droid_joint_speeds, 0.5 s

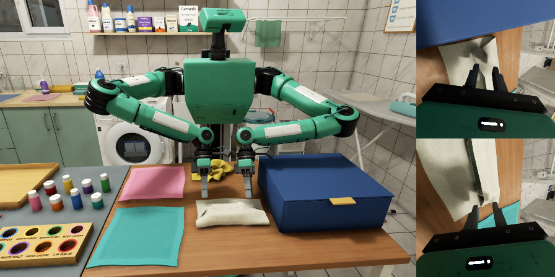R joints 95 28 -120 123 -141 73 21, 537 -88 871, 59 1 -81, 81 0 59, 30. L joints 76 30 -99 120 -146 85 168, 544 71 868, 59 1 -81, 77 -31 56, 30. Torso joints 626. Base. Camera 1259 -113 1391, -92 5 -39, 6 100 0

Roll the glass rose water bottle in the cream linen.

[0.09, 0.06, 0.17, 0.02, 0.46, -0.01, -0.02, 0.73, -0.01, 0.04, 0.26, 0.06, 0.39, 0.13, -0.11, 0.73, -0.002, 0.000, 0.000, 0.000]
